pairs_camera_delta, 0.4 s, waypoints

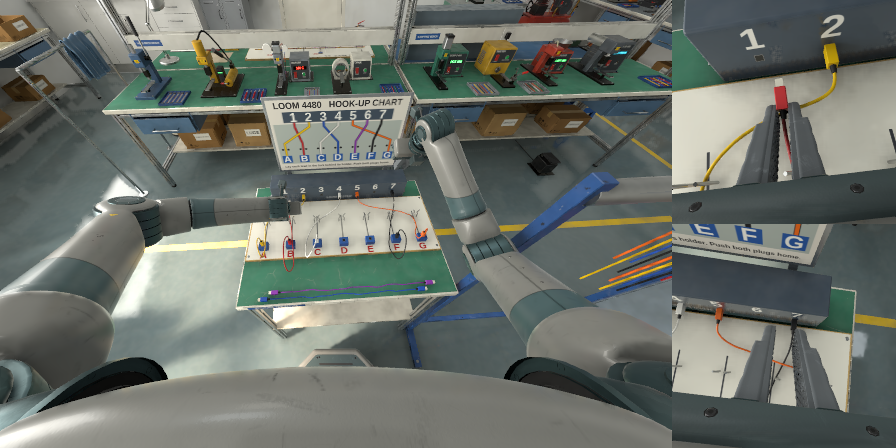R 230 -208 799, -3 9 100, 100 -5 4, 19. L -199 -64 959, -5 -6 100, 100 -5 4, 11. Base. Head 0 54. Camera 1593, 0 -58 -82

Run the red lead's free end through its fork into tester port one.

R: position x=+0 y=-1 z=+0 rotation rx=-0.1 ry=+0.0 rz=+0.0 | L: position x=-22 y=-14 z=+19 rotation rx=-8.7 ry=+0.6 rz=-0.5 grip=-11 | head pan=-0.1 tilt=+0.0
